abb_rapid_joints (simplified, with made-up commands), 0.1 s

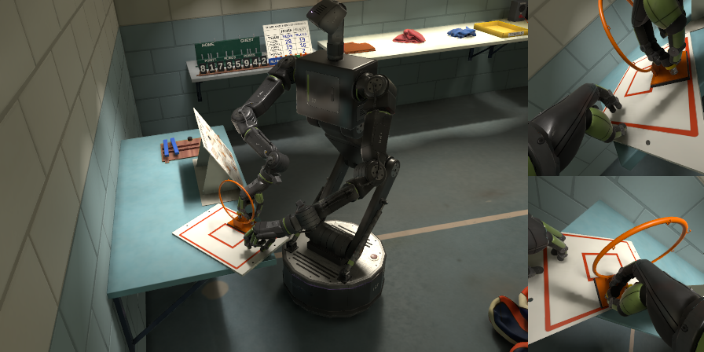R joints 66 2 -92 73 30 -92 116, 538 23 767, 8 6 -99, 78 -62 3, 16, tips 15 32 124, 24 63 125, 6 63 125, -9 40 62, -21 39 56. L joints 39 21 -31 54 88 -45 -67, 631 138 738, 26 -32 -91, -57 71 -41, 29, tips 16 -25 124, 24 -69 125, 6 -70 125, -10 -40 66, -22 -39 59. Torso joints 380. Base. Camera 1428 1037 1724, -59 -62 -51, -70 71 -6
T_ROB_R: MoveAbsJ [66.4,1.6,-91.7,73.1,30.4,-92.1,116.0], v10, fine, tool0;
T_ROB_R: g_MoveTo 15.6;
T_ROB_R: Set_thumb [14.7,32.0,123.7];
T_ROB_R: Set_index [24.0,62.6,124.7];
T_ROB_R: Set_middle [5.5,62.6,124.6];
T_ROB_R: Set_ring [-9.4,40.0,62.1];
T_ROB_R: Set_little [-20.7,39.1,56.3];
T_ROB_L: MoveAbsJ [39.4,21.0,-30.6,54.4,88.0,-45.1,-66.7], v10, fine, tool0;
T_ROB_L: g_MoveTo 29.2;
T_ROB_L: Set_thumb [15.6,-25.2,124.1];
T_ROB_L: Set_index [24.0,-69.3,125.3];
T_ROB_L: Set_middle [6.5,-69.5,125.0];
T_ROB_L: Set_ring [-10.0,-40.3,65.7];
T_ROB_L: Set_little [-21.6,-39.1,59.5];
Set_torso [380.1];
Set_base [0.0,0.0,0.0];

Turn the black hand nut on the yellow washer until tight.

T_ROB_R: MoveAbsJ [64.6,-6.5,-85.7,59.1,31.6,-100.8,126.7], v600, fine, tool0;
T_ROB_R: g_MoveTo 1.1;
T_ROB_R: Set_thumb [15.6,39.5,121.7];
T_ROB_R: Set_index [23.5,59.6,123.7];
T_ROB_R: Set_middle [5.5,58.6,123.1];
T_ROB_R: Set_ring [-9.4,40.0,61.6];
T_ROB_R: Set_little [-20.3,39.1,54.7];
T_ROB_L: MoveAbsJ [38.9,20.6,-30.3,53.3,88.5,-45.0,-68.3], v80, fine, tool0;
T_ROB_L: g_MoveTo 42.1;
T_ROB_L: Set_thumb [15.2,-12.4,125.3];
T_ROB_L: Set_index [24.0,-69.5,125.3];
T_ROB_L: Set_middle [6.4,-69.7,125.1];
T_ROB_L: Set_ring [-10.1,-40.4,65.8];
T_ROB_L: Set_little [-21.3,-39.1,59.5];
Set_base [0.0,-0.1,0.0];
